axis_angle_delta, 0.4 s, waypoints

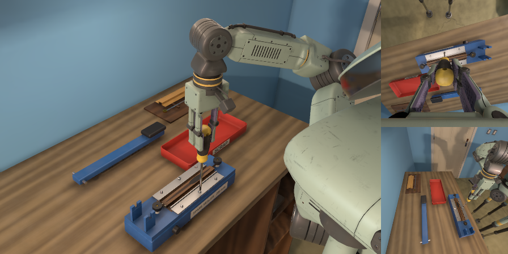R 510 110 247, 0 -1 -100, -5 100 -1, 31. Base. Camera -90 548 793, 68 -45 -57, -53 -85 4

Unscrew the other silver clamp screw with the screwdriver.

position: 0.1 0.0 -0.4; rotation: 0.01 0.00 -1.00 42.7; gripper: 2.2
base: 0.0 0.0 0.0
